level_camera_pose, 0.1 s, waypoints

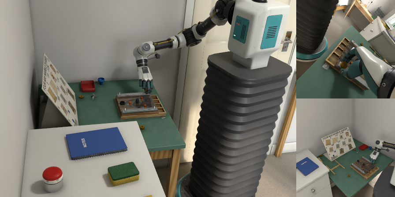R 47 914 1730, 0 100 0, 34 0 -94, 27, tips 15 26 124, 24 67 126, 7 68 125, -10 40 66, -21 39 60. Base. Camera 978, 3 49 87, 100 -6 0
R512729682500600500534500406027t500500500i500500500m500500500r500500500l500500500 B500500500

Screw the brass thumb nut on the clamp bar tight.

R512729682500600499531500405020t500505500i500495500m500496501
